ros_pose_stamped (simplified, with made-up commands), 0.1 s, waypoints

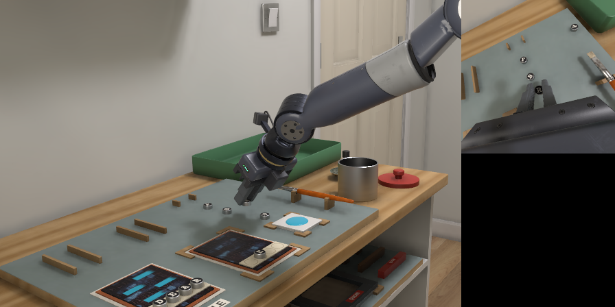R 503 -203 59, 50 -38 -78, -60 -80 1, 18. Camera 297 832 414, 21 -95 -25, -98 -21 -4
pose: {position: {x: 0.5029, y: -0.2026, z: 0.0588}, orientation: {x: 0.894, y: -0.299, z: 0.316, w: 0.109}}
gripper: {position: 0.0181}

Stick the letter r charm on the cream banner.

pose: {position: {x: 0.4759, y: -0.1485, z: 0.0866}, orientation: {x: 0.892, y: -0.303, z: 0.317, w: 0.105}}
gripper: {position: 0.0150}
